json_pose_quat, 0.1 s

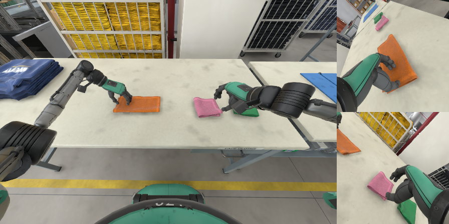R 453 -218 940, 25 7 -97, 93 25 26, 42, tips 15 18 124, 24 75 126, 6 76 125, -10 40 66, -22 39 59. L 565 257 820, -1 -1 -100, -2 100 -1, 42, tips 15 -18 124, 24 -76 125, 6 -75 125, -10 -40 66, -22 -39 60. Base. Head 0 45. Camera 137 0 1282, 61 0 -79, 0 -100 0
{"right": {"position": [0.453, -0.218, 0.940], "rotation": [0.080, 0.605, 0.786, 0.105], "gripper": 0.042, "thumb": [0.015, 0.018, 0.124], "index": [0.024, 0.075, 0.126], "middle": [0.006, 0.076, 0.125], "ring": [-0.010, 0.040, 0.066], "little": [-0.022, 0.039, 0.059]}, "left": {"position": [0.565, 0.257, 0.820], "rotation": [0.006, 0.011, -1.000, 0.004], "gripper": 0.042, "thumb": [0.015, -0.018, 0.124], "index": [0.024, -0.076, 0.125], "middle": [0.006, -0.075, 0.125], "ring": [-0.010, -0.040, 0.066], "little": [-0.022, -0.039, 0.060]}, "base": [0.000, 0.000, 0.000], "head": [0.001, 0.779]}

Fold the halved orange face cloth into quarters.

{"right": {"thumb": [0.015, 0.019, 0.124], "little": [-0.021, 0.039, 0.059]}, "left": {"position": [0.564, 0.257, 0.816], "gripper": 0.043, "index": [0.024, -0.075, 0.125], "little": [-0.021, -0.039, 0.060]}}
